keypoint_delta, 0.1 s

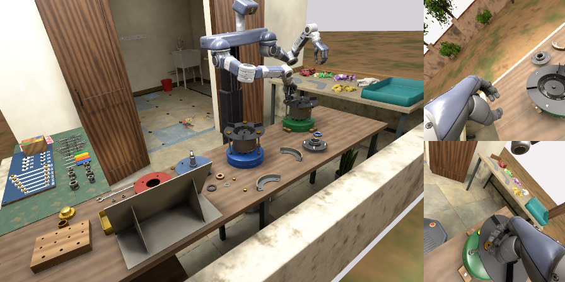R 474 555 1595, 0 100 0, 56 0 83, 6, tips 15 36 124, 23 57 125, 7 58 126, -10 40 66, -21 39 59. L 716 357 1716, -1 100 0, -47 0 88, 22, tips 15 -28 124, 24 -65 125, 6 -65 125, -10 -41 65, -22 -39 59. Base. Camera 782, -4 47 88, 100 9 0

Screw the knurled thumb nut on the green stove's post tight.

R501501502508500490491500506t500500500i501501501m500500500r500500500l500500500 L501500501502501497497501505t500500499i500499500m500500500r500500500l500500500 B500500500
